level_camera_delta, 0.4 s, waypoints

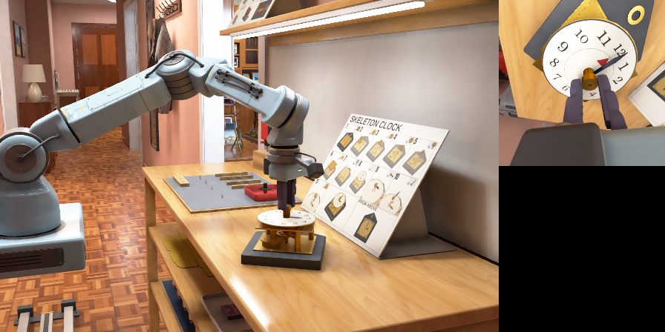R 72 275 1033, 0 100 0, 65 0 76, 19. Base. Camera 387, 0 19 98, 100 0 0

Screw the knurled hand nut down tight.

R499500506500542500481 B500500500
